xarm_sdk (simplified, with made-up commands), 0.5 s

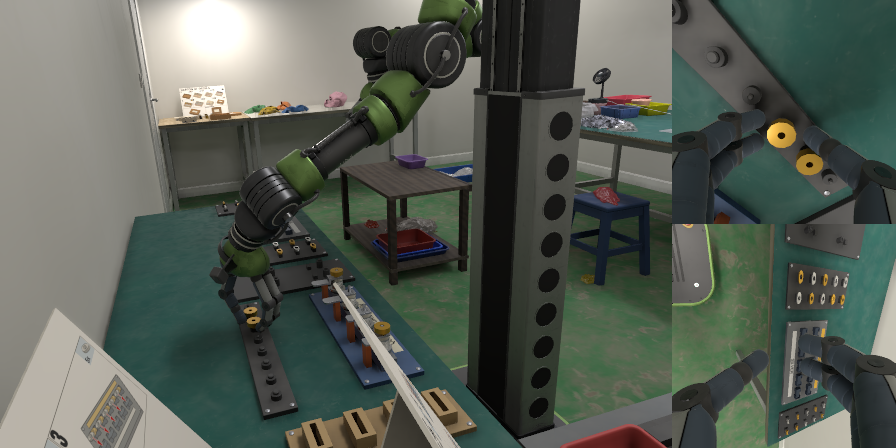R 225 -198 248, 47 7 -88, 87 12 48, 26, tips 0 -22 145, 12 21 147, -12 21 147. L 607 209 24, -1 1 -100, 68 -74 -2, 33, tips 0 25 146, 12 -24 147, -12 -24 147. Base. Camera 707 1006 450, -30 -90 -31, -94 33 -6
right.set_servo_cartesian([224.5, -198.0, 248.4, 151.5, 0.0, 97.8])
right.set_gripper_position(173)
right.move_thumb(0.0, -21.8, 145.3)
right.move_index(11.5, 20.7, 146.8)
right.move_middle(-11.5, 21.1, 146.9)
left.set_servo_cartesian([606.8, 209.1, 24.3, -179.1, 0.0, 42.7])
left.set_gripper_position(219)
left.move_thumb(0.0, 25.3, 145.6)
left.move_index(11.5, -24.4, 146.7)
left.move_middle(-11.5, -24.3, 146.9)
base.move(0.0, 0.0, 0.0)

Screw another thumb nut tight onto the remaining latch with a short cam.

right.set_servo_cartesian([224.8, -198.0, 248.4, 151.5, 0.0, 97.8])
right.set_gripper_position(172)
right.move_index(11.5, 20.4, 146.7)
right.move_middle(-11.5, 20.8, 146.9)
left.set_servo_cartesian([605.8, 208.6, 25.5, -179.1, 0.0, 42.7])
left.move_thumb(0.0, 25.9, 145.3)
left.move_index(11.5, -24.5, 146.6)
left.move_middle(-11.5, -24.1, 147.2)
